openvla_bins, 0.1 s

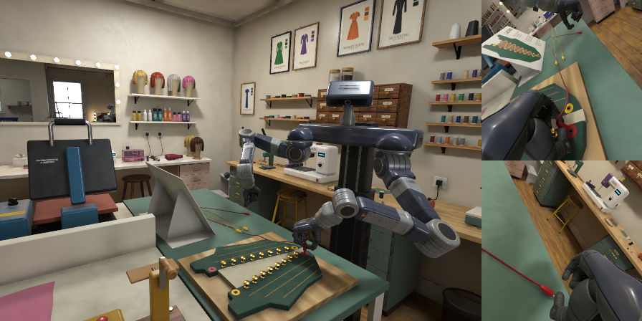R 39 232 1358, -3 99 17, 35 -15 92, 12, tips 17 28 106, 17 66 108, 6 43 74, -10 40 66, -22 39 59. L 218 304 923, -8 97 21, 77 20 -61, 1, tips 17 -35 106, 19 -55 108, 6 -45 63, -10 -43 56, -22 -42 51. Base. Camera 1380, 3 -99 -17

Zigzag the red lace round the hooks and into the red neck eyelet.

127 137 130 128 129 129 30 128 128 128 128 128 128 128 128 128 128 128 128 128 128 128 128 131 128 128 128 128 0 128 128 128 128 128 128 128 128 128 128 128 128 128 128 128 128 128 128
